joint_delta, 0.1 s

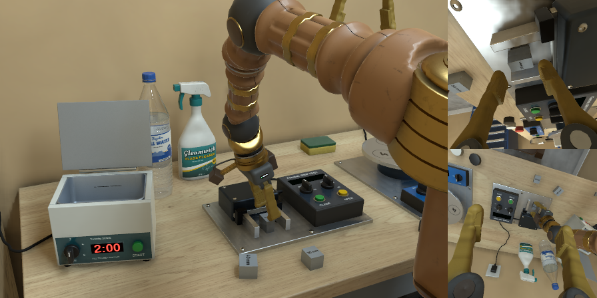R joints 150 -9 45 75 -16 -78 47, 429 44 1360, 0 0 -100, 0 100 0, 100. L joints 105 7 16 71 1 -34 -94, 550 147 968, -1 -31 -95, 100 0 -1, 45. Torso joints 576. Camera -228 579 1483, 85 -36 -39, -39 -92 0

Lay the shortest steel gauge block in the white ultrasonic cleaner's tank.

L455496505464498511493500
